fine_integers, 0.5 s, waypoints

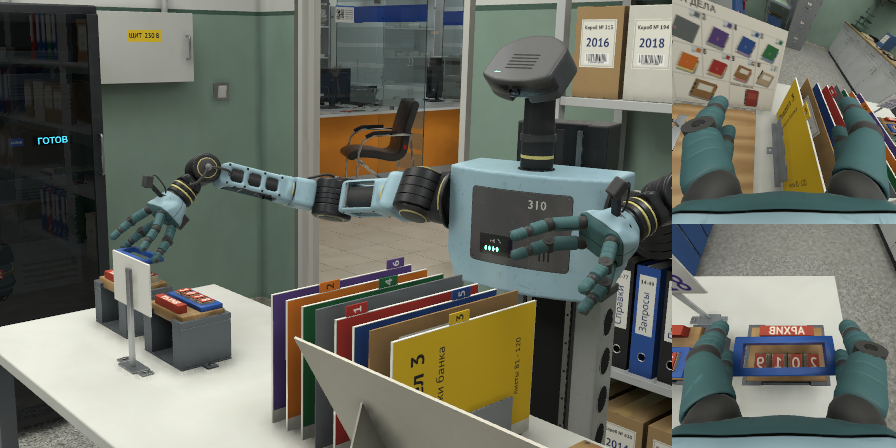R 398 -725 171, 74 -18 -65, -24 -97 0, 112, tips 19 -66 131, 19 65 131, -19 68 130, -19 -68 130. L 495 210 297, 80 -46 -38, -35 -88 33, 112, tips 19 66 131, 19 -66 131, -19 -66 131, -19 66 131. Base. Camera 1569 619 596, -80 -57 -21, -58 81 1
39813,-72461,17127,27486,-3396,12594,11170,1858,-6552,13147,1857,6527,13099,-1857,6783,13026,-1857,-6798,13021,49473,21013,29719,22666,-1728,13799,11170,1857,6612,13103,1857,-6615,13101,-1857,-6615,13100,-1857,6615,13100,0,0,0

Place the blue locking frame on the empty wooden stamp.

39504,-72992,15365,27445,-3423,12560,11164,1858,-6572,13139,1857,6562,13086,-1857,3483,13726,-1857,-3394,13723,49473,21028,29727,22657,-1721,13806,11170,1857,6612,13103,1857,-6616,13100,-1857,-6616,13100,-1857,6616,13100,4,0,0
